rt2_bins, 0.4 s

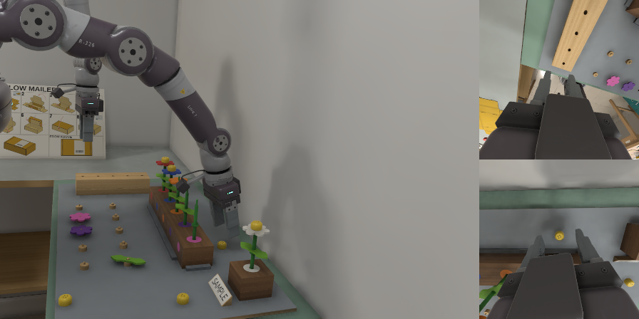R 628 -88 68, 24 4 -97, 17 -98 0, 63. L 322 374 181, -1 0 -100, 18 -98 0, 33. Base. Camera 268 -1025 491, 36 90 -25, 93 -35 10

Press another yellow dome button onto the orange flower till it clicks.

0 128 128 123 128 128 128 149 128 128 128 128 128 128 166 128 128 128
